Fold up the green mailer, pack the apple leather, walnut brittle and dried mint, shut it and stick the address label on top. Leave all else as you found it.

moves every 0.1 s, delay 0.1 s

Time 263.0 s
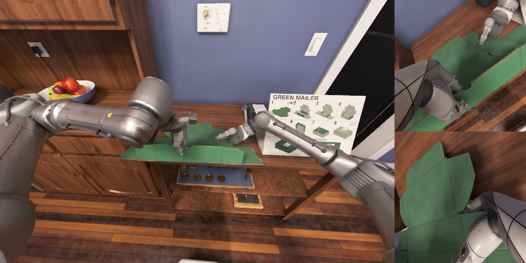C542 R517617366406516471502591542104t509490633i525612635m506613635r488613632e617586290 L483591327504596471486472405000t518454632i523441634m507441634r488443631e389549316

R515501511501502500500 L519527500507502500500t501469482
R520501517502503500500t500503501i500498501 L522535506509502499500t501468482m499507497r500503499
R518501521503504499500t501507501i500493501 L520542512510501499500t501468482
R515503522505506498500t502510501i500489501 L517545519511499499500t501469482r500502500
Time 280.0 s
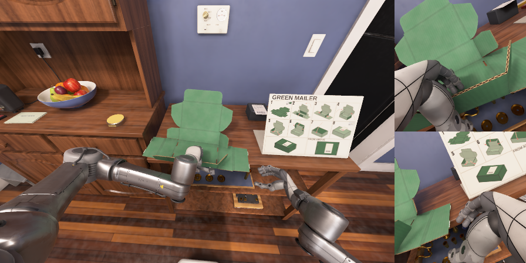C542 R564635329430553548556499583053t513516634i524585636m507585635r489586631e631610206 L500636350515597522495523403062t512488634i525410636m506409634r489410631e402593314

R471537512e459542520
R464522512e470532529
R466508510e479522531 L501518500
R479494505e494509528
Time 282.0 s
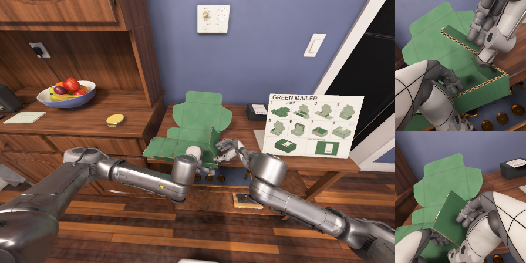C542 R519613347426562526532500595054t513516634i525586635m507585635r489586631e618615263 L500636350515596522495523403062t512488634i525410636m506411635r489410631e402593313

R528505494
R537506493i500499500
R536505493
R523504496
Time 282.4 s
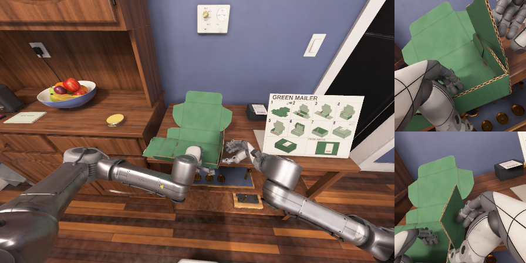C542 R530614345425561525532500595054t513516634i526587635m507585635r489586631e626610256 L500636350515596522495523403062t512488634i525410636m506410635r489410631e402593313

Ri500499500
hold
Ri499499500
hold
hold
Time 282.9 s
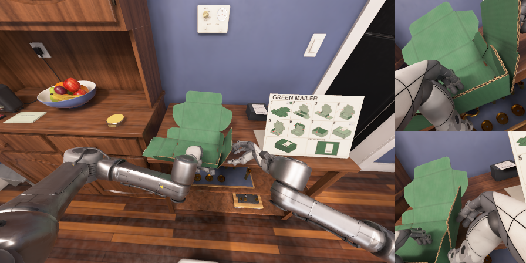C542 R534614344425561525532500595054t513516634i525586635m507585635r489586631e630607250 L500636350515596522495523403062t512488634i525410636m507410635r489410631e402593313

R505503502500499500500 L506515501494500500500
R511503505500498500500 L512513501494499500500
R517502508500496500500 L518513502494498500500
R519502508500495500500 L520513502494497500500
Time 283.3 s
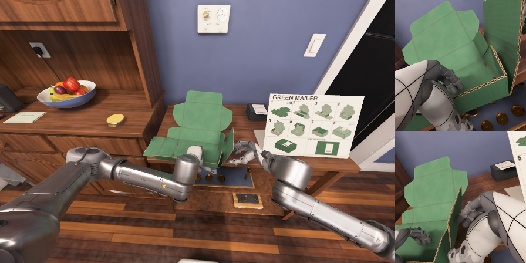C542 R535614344425561525531500595053t513516634i524585635m507585635r489586631e632605250 L501636350515597522496523403062t512488634i525410636m506410635r489410631e405594314

R520501507500496500500i501500500 L522513501495497499500e524504506
R520501507500496500500 L522513500495497499500m503499502e524503506
R517501507500496500500 L519513500495498500500m503504502
R514502506500497500500 L516512500495499500500m504508502
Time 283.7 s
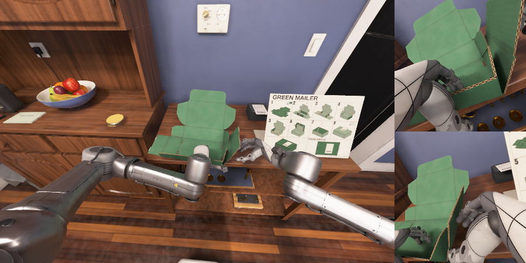C542 R543614347424561520525500597053t513516634i525585635m507585635r489586631e638596247 L508636351514597522503522402068t512488634i525410636m505399637r489410631e414596316

R508502503 L510511499m504512501
Lm504514501
Lm503517501
Lm501519500
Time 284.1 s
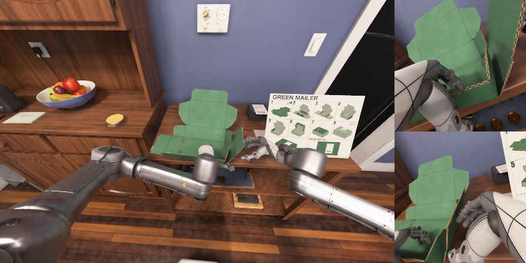C542 R548614349423561517522500598053t513516634i525585635m507585635r489586631e641591246 L513636352512597522506522403069t512488634i525410636m507396637r489410631e419596317

L501511497m500522499
Ri500501500 Lm499524498
R498501498 Lm499526497
R498501497 Lm499528497
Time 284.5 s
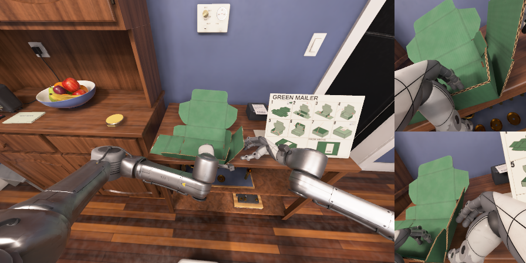C542 R548614349423561517522500598053t513516634i525585635m507585635r489586631e641591246 L513636352513597522506522403068t512488634i525410636m508398637r489410631e419596317

Lm498529496
Lm498528496
Lm498528496
Ri499500500 Lm498526496
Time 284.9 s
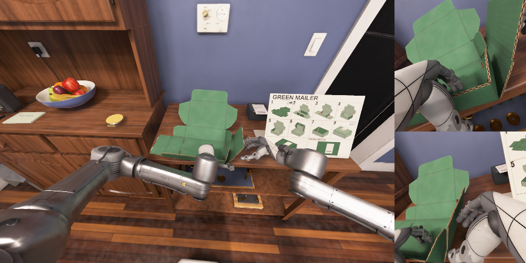C542 R547614348423561517522500598054t513516634i525586635m507585635r489586631e641592246 L513636352513597522505522403065t512488634i525410636m509404635r489410631e419596317

hold
R509504497e502490508 L500507495m497523497
R528509492e510480494 L500499495
R543512488500499499500t501504500i501497500m500497500r500497500 L500495495m497519498
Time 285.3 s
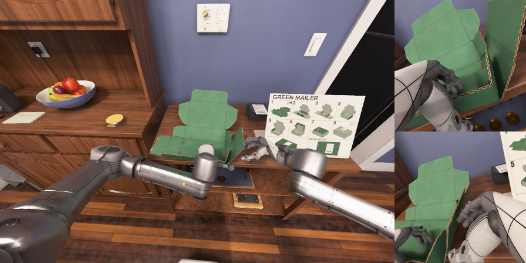C542 R548615348423561517522500598054t513516634i524586635m507585635r489586631e642590245 L513636352513597522505521402060t512488634i525410636m508414633r489410631e419596316

R548512486499499498500t501507500i501493500m500493500r500493500 Lm499506500
R541498488497498496500t502510500i501490500m500490500r500490500 L500498498m500487504
R528478492495497492500t502511500i500489500m500489500r500489500 Lm501481504
R510462498494496488500t501507500m500497500r500495500 L498490497m501482503
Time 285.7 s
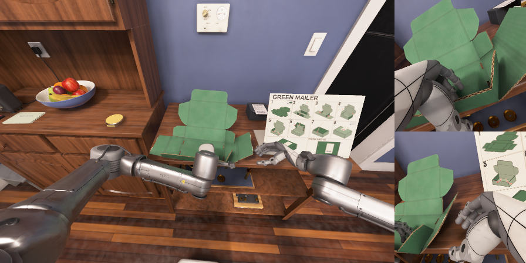C542 R566618344424564515520501598041t514522634i525580635m506579635r489579631e648574234 L513634351513597518505518402053t512488634i525410636m505428633r489410631e418595317

R491458502493496487500t501510498i499495499m500498499r500495500 L497470493e501485508
R473463505493495486500t500500499i500499500m500499500r500499500 L498454489m501496500e503478512
R459474507493494486500t500501500i500497500m500496500r500497500 L499450487e505477512
R451481510492494486500t500500501 L495451489499500500500e499476511
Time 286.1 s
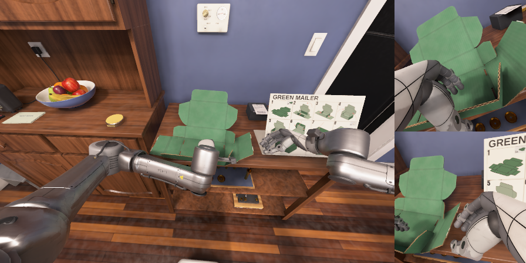C542 R565603344436576504515507599024t516532633i524572635m506574635r489572631e650551243 L513623349514597518505518402061t512488634i525410636m506411636r489410631e419590319

R449483512493494487500t500508498i500496499m500498499 L486454495498501498500
R448488515494495488500t502524492i499488496m500494498 L474465504496502496500
R449497518496497490500t500501500i500500501m500500501 L461482515492503493500
R450504520497499491500t500505499i500497500m500498500 L453495522490504491500t501496500i500503500m500504500r500504500
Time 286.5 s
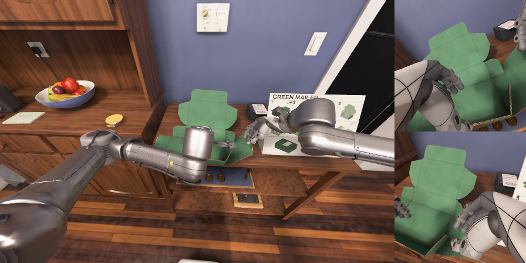C542 R546597349451586491509516598012t517539632i524566634m506569634r489570631e640553270 L507605347517597515504515401062t512488634i525410636m507410636r489410631e414582322

R452507521497500492500t497486504i501507502m500502501e450512562 L451500525490504490500t501493500i500507500m500507500r500507500e434494472
R452508520497500493500e447508557 L451501525490504489500t502490500i500510500m500510500r500510500e440490470
R453509520498500493500i500504501e446507551 L451501525490504489500t502489500i500511500m500511500r500511500
R455514520498499493500 L451501526490504489500i500506500m500506500r500505500
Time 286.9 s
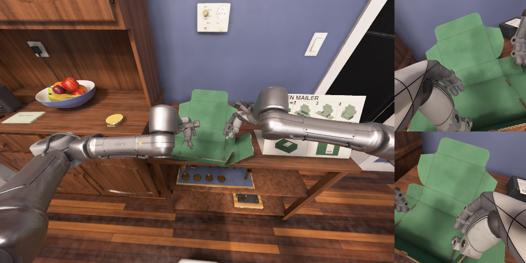C542 R530598356460591486510520598014t517537633i525567635m506569635r489570631e624556293 L492604355528596502500502400052t513484634i525415636m507415636r489415631e388578311

R458522519498499493500 L452502528491504489500t500498500i500505500m500505500r500505500
R466532515498500493500 L454506530491504489500t500498500
R477542510498500493500 L457511533490504489500t500496499i499505499m500503499
R487548507498500495500 L460514535490503489500t500500501i500501500m500500499
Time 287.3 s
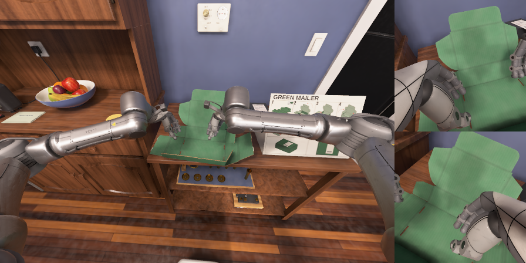C542 R512606365470593481510523597022t515532634i525569635m507569635r489570631e605559308 L473604366541590486493488401035t514475634i525424636m507424636r489423631e371572299

R493550504499500497500e477528506 L462515537490503490500t500499500
R497546501 L472512528493502492500m500499500
R500537499 L486506513497501495500
R502526497 L497501502500500499500
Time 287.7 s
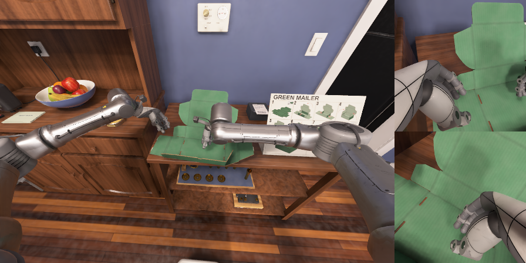C542 R506626368477595478512525596022t515532634i525569635m507569635r489570631e597568310 L456610381554578469483474405032t515473634i525426636m507425635r489425631e369571296

R503517496
R503512495 L501500498
R504515494m500501501r499501501
R504516494
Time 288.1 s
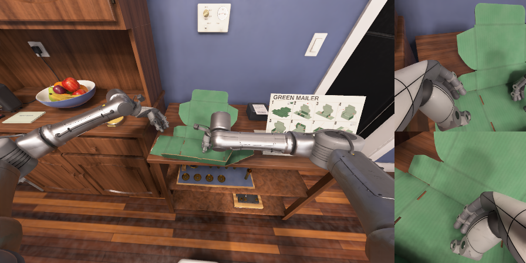C542 R506633368476595480512523596021t515532634i525569635m507568634r489569630e597573310 L455610382555578469483474405032t515473634i525426636m507425635r489425631e369571297

Rm500503503
Rm500504503r499505503
R503515493m500505504r499506503
Rm500506504r498507504
Ri500502500m500507504r498508504 L502502507497501503500
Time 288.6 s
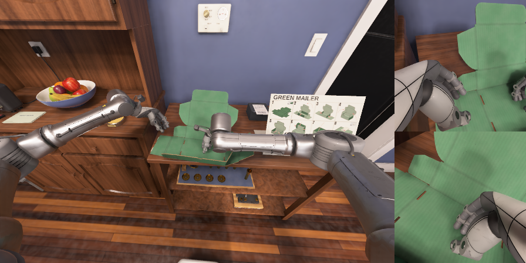C542 R507633369477595481512522597019t515531634i525568635m507566633r489566629e597573310 L455610383555578469483474405032t515473634i525426636m507425635r489425631e370571297

Ri500502501m500508505r498509504 L503505520493503508500
Rm500508505r499509504 L506508530489504511500
Rm500508505r499510505 L507509532488505513500
Ri500501500m500509505 L508509531488505514500
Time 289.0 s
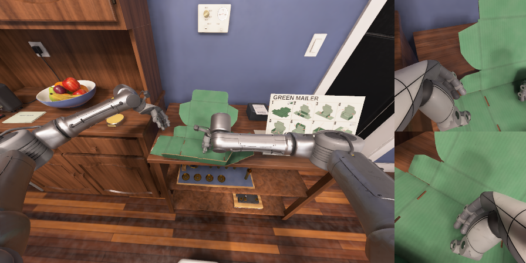C542 R507633369477596482512521597020t515531634i525569636m507567634r489567630e597573310 L456612390547579460482464408032t515473634i525426636m507425635r489425631e379569307

Rm499510505r499511505 L509510528489505514500
Rr499512504 L515512522491506511500
Rm499511505r498513504 L519514515496507507500
Ri500499500r499514504 L521516511499506504500
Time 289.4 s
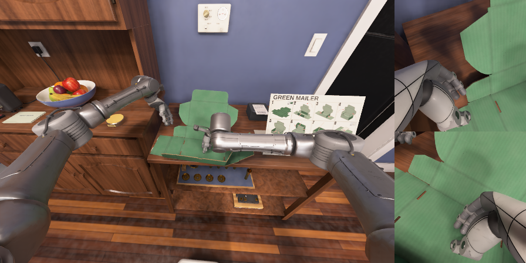C542 R507633369477596482512521597021t515531634i525570636m506567634r489567630e597573310 L459616401530577444483446417032t515473634i525426636m507425635r489425631e402564322

Rm500512506 L521520501500505503500
Rm500512506r499515505 L522525486501503502500
L517520475503501501500
Rm499513506r499516505 L509502471505499499500
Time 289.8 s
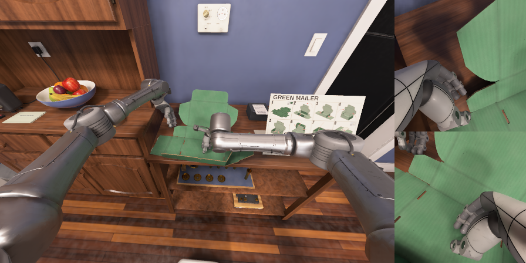C542 R506633368477596482512522597021t515531634i525569636m507567634r489567631e596573310 L461626405525576440485442420032t515473634i525426636m507425635r489425631e414566326

L506485469507500497500e475504489
Rm499514506r499516504 L508482469508501496500e477501490
Rr499517504 L510488473509500495500
L508494479509499495500
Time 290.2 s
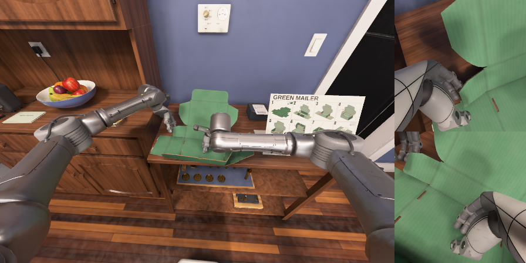C542 R507633368477596482512522597021t515532634i525569636m506568635r489568631e597573310 L462625396528580447486449415032t515473634i525425636m507425635r489425631e396569319

Rr499517504 L505496482509499495500i500501499
Rm500514505 L507497484509499495500
Rr499518504 L510498487510499495500
L513499489511499494500
